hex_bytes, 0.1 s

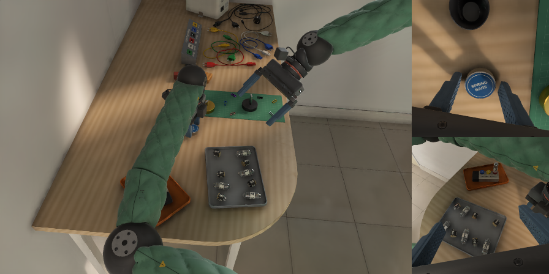R 153 549 594, -67 64 -38, -59 -14 79, 110. L -22 762 709, 1 100 0, 40 0 92, 56. Camera 781, 2 75 66, 100 -3 0

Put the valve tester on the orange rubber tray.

8008008008008008000088078007548008008007E8
